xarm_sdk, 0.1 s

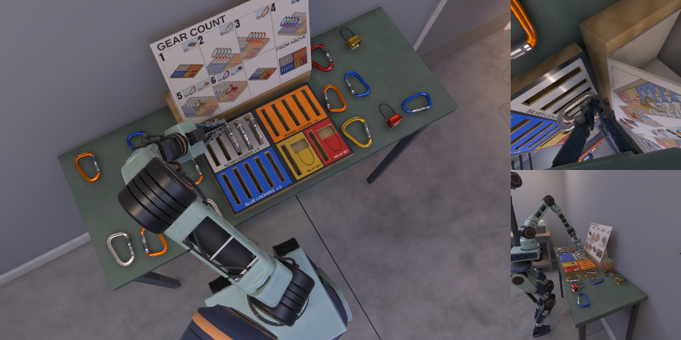R 514 -79 79, 26 -72 -64, 92 -1 39, 8. Base. Camera 30 56 1143, 28 -15 -95, -47 -88 0
arm.set_servo_cartesian([513.5, -79.0, 79.5, 148.5, 41.3, 67.2])
arm.set_gripper_position(48)
base.move(0.0, 0.0, 0.0)

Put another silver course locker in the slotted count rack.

arm.set_servo_cartesian([513.1, -79.9, 67.5, 148.7, 41.2, 67.4])
arm.set_gripper_position(0)
base.move(0.0, -0.2, 0.0)
